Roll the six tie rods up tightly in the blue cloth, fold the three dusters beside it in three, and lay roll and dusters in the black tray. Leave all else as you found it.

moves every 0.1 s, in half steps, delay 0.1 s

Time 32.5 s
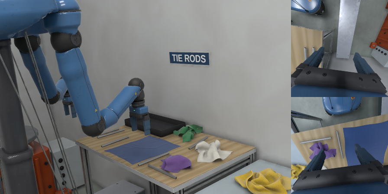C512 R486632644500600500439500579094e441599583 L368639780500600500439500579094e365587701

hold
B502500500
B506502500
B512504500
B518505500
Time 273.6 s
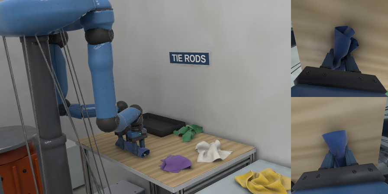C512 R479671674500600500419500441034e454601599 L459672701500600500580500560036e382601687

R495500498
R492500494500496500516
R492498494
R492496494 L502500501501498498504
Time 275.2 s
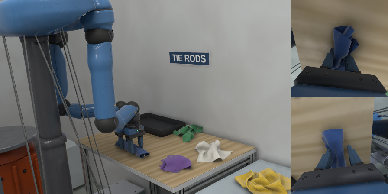C512 R476666671500600500420500440050e453601595 L459672702500600500580500560035e382601687

R495490496
R495492496
R494492495
R492490494
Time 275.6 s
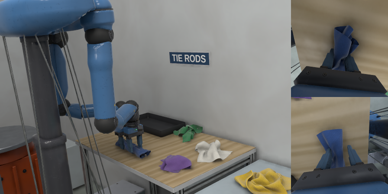C512 R475664670500600500420500440050e453601594 L459672702500600500580500560035e382601687

R492490494
R492492494
R490492493
R489494491
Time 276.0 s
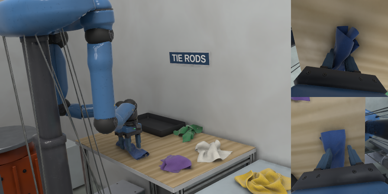C512 R473662669500600500420500440050e452600592 L459672702500600500580500560035e382601687

R489496491
R487498490
R487498490
R487500490
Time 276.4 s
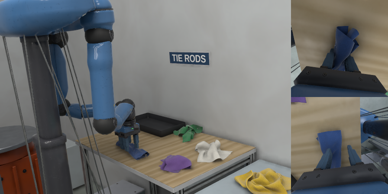C512 R470662667500600500420500440050e452600590 L459672702500600500580500560035e382601687

R487500490
R490500493
hold
hold
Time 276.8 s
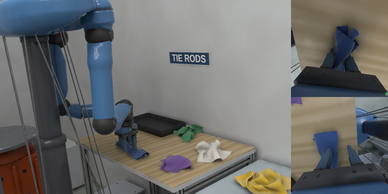C512 R468662665500600500420500440050e452600587 L459672702500600500580500560035e382601687

hold
hold
hold
hold
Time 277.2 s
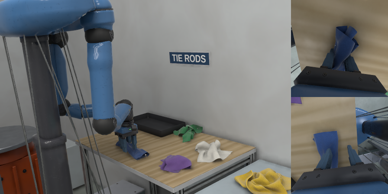C512 R468662665500600500420500440050e452600587 L459672702500600500580500560035e382601687

hold
hold
hold
hold
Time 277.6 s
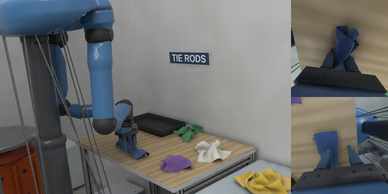C512 R468662665500600500420500440050e452600587 L459672702500600500580500560035e382601687

hold
hold
hold
hold
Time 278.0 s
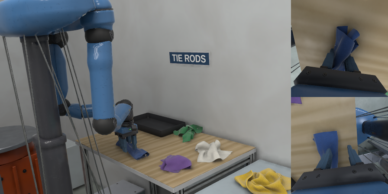C512 R468662665500600500420500440050e452600587 L459672702500600500580500560035e382601687

hold
hold
hold
hold
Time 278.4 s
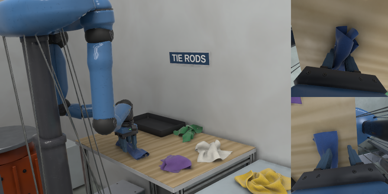C512 R468662665500600500420500440050e452600587 L459672702500600500580500560035e382601687

hold
hold
hold
hold
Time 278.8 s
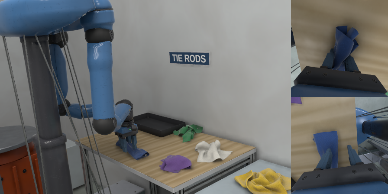C512 R468662665500600500420500440050e452600587 L459672702500600500580500560035e382601687

hold
hold
hold
hold
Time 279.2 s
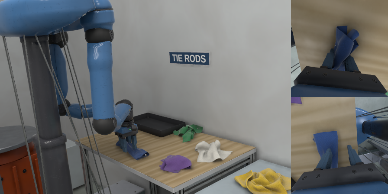C512 R468662665500600500420500440050e452600587 L459672702500600500580500560035e382601687

hold
hold
hold
hold
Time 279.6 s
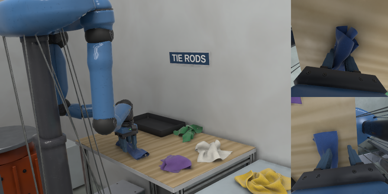C512 R468662665500600500420500440050e452600587 L459672702500600500580500560035e382601687

hold
hold
hold
hold
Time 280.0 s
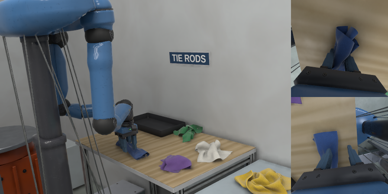C512 R468662665500600500420500440050e452600587 L459672702500600500580500560035e382601687

hold
hold
hold
hold
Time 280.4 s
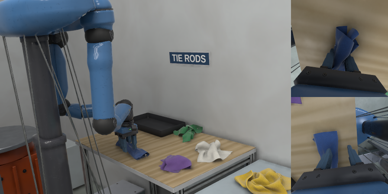C512 R468662665500600500420500440050e452600587 L459672702500600500580500560035e382601687

hold
hold
hold
hold
